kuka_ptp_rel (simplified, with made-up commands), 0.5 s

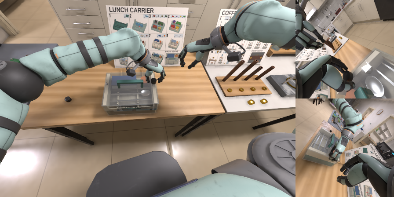R joints 69 105 -50 124 127 -56 4, 451 -281 212, 0 0 -100, 67 74 0, 13, tips 12 26 104, 18 52 105, 3 52 105. L joints 96 19 -71 75 119 -66 -12, 474 -164 123, 1 -1 -100, 17 99 -1, 36, tips 13 -15 105, 17 -63 105, 3 -64 105. Torso joints 170. Base. Camera 181 -25 509, 47 -19 -86, -28 -96 6

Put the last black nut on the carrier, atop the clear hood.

R: PTP_REL {A1 0.08, A2 -0.14, A3 0.02, A4 0.03, A5 -0.16, A6 -0.14, A7 0.29}
L: PTP_REL {A1 3.47, A2 8.19, A3 1.15, A4 6.37, A5 0.93, A6 -1.13, A7 9.12}
L: GRIP(39.7)
L: SET_thumb({thumb_x 0.2, thumb_y 2.2, thumb_z 0.0})
L: SET_index({index_x 0.0, index_y -1.8, index_z 0.0})
L: SET_middle({middle_x 0.9, middle_y -2.3, middle_z 0.1})
